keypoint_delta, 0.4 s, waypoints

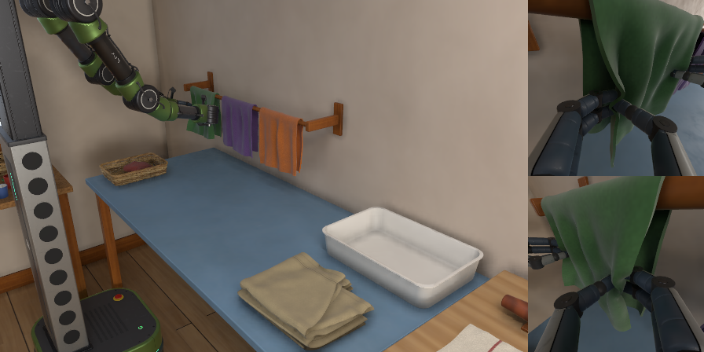R -264 548 2114, 19 26 95, 98 0 -20, 0, tips 0 -6 141, 12 7 143, -12 9 144. L -363 557 2249, 97 26 -3, -3 0 -100, 0, tips 0 5 141, 12 -7 143, -12 -6 144. Base. Camera 811, -1 38 93, 100 3 0

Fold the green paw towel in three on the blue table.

Rt500517490i500485493m500484493 Lt500482490i500515493m500515493 B500500500
